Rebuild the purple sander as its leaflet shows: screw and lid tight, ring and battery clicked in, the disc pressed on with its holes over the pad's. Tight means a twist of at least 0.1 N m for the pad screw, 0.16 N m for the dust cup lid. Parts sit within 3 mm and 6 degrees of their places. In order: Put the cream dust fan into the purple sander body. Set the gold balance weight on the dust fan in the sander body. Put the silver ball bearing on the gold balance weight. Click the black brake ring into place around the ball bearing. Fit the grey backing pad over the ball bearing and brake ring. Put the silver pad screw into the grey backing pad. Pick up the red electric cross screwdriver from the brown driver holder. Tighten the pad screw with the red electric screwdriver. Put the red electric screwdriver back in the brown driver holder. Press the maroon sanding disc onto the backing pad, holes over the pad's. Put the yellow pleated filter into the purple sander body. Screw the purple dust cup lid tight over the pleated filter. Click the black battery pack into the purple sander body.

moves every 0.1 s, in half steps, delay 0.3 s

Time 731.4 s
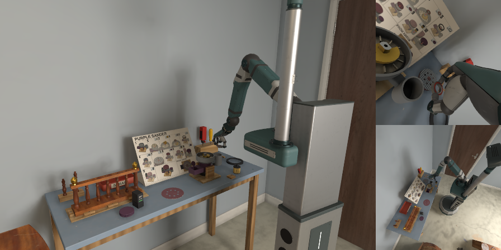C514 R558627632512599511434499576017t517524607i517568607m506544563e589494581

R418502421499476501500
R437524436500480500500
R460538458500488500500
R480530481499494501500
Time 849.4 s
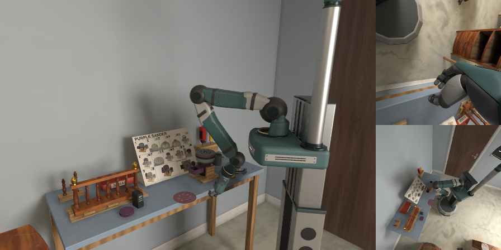C514 R541656544462554575465566434027t515526624i521568625m504568625e521532543

R475522485545444508500
R474526483548446508500
R468530483548448508500
R465532483549452507500
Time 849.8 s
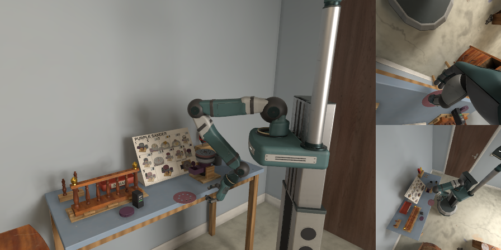C514 R534660540430530564487584447028t515526624i521568625m504568625e518547537

R470532484544460506500
R477530486534470505500
R486518491518484502500
R494506497
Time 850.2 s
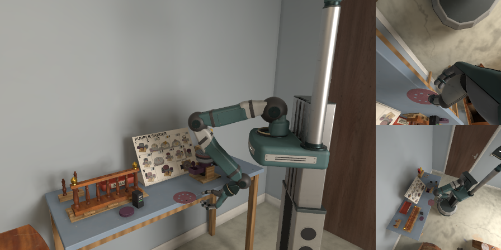C514 R527665536409507541496597476028t515526624i521568625m504568625e519562532

hold
hold
R487500506
R474500513500502500500
R468500515
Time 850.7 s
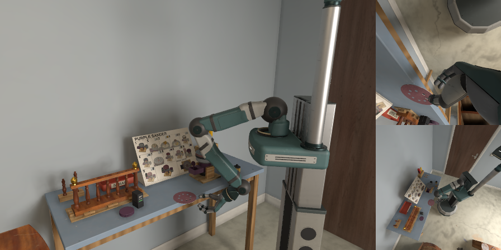C514 R524668534405501532496599487028t515526624i521568625m504568625e520569530

R470500514500502500500
R474500513500502500500
R480500510
R488500505
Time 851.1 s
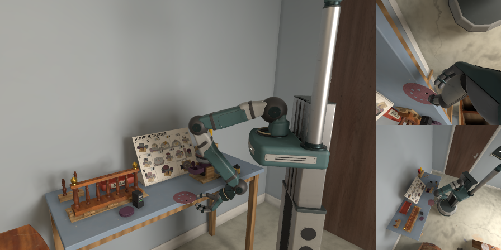C514 R520668536406501533496599487028t515526624i521568625m504568625e520566531

hold
hold
Rt500505500i500495500m500495500
hold
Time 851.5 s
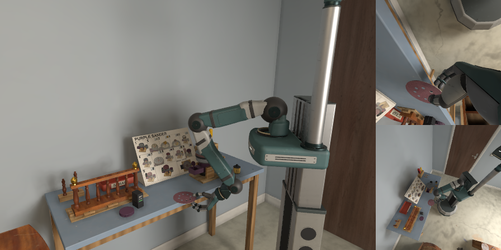C514 R516668538406500534496599487028t515526624i521568625m504568625e519563532

Rt500505500i500494500m500494500
Rt500504500i500494500m500494500
Rt500503500i500494500m500494500
Rt500504500i500494500m500494500
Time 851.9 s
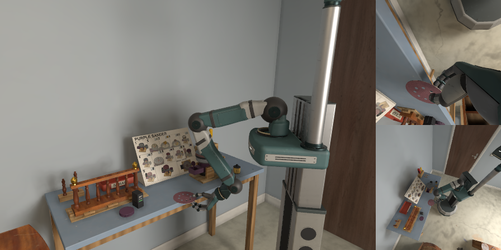C514 R516668538406500534496599487019t515530624i521564625m504564626e519563532

Rt500504500i500494500m500494500
Rt500504500i500494500m500494500
Rt500504500i500494499m500495499
Rt500504500
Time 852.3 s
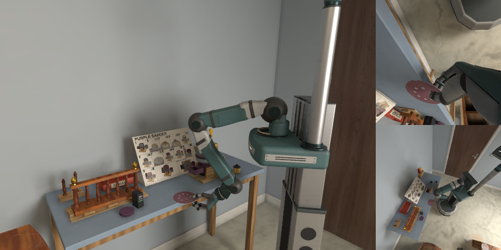C514 R516668538406500534496599487008t515534624i521557626m504557626e519563532

Ri500498500
Rt500503499i500498499
Rt501507498i500495498m501497499
Rt501510496i499493497m501496498
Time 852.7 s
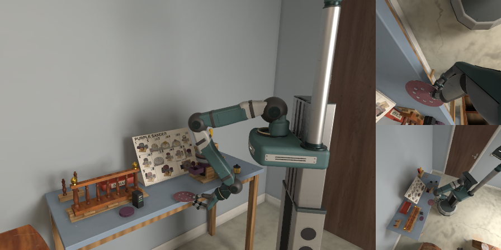C514 R516668538406500534496599487000t515537625i521551625m504552626e519563532

hold
Rm500495498
hold
hold
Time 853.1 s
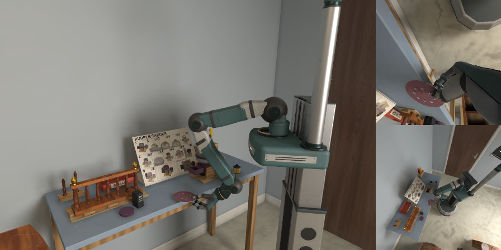C514 R516668538406501534496599487000t515539624i521550625m505551625e519563532

R500492500t501510497
R500482500
R500468500
R500460500
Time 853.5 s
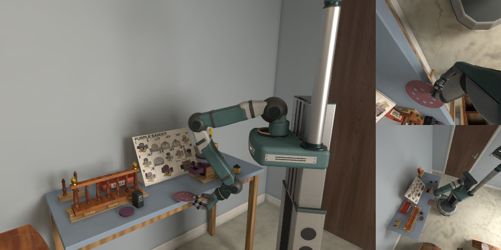C514 R516668538406501534496599487000t515538624i520550625m504551625e519563532

R501452501
R501452501
R500468500
R500488500
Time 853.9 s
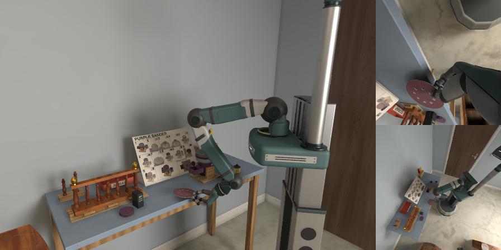C514 R516661538406501534496599487000t515538624i520550625m504550625e518558532

hold
hold
hold
hold
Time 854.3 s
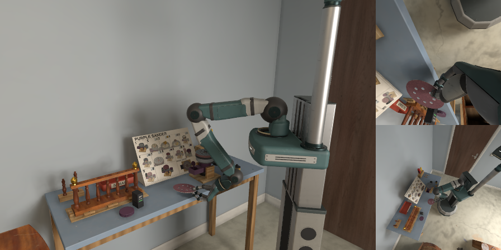C514 R516656538406501534496599487000t515538624i520550625m504550625e517552532

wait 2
B500500503
B500500509
B500500518
B501500528
B500500538
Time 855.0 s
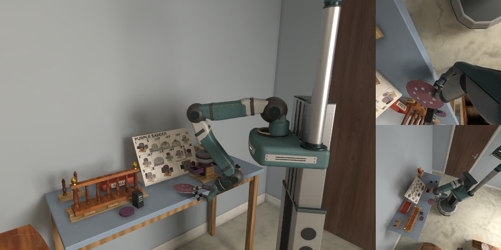C514 R516656538406501534496599487000t515538624i520550625m504550625e517552532

B500500546
R500500500 B500500554
B500500561
R499502499m500497499 B499500567
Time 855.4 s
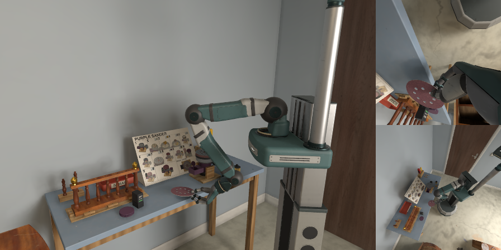C514 R513656529403501525497599487000t515538624i520550625m504550625e516552525

B499500573
B499500579
B499500582
B499500584
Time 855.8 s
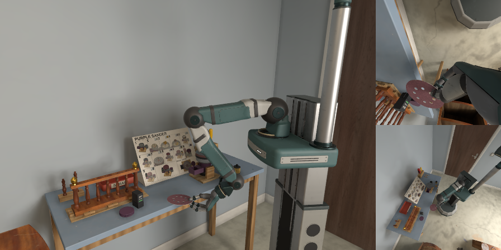C514 R511656510400501507500599487000t515539624i520550625m504551625e514552508

B499500585
B499500585
B499500584
B499501581
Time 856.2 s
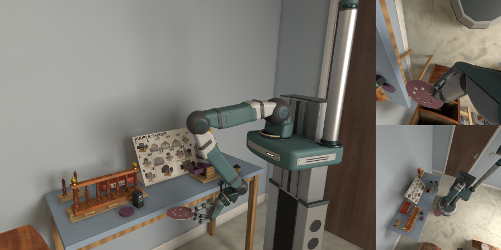C514 R514656486401501483503599487000t515538624i520550625m504551626e518552485

B499501578
B498501574
B498501569
B499501562
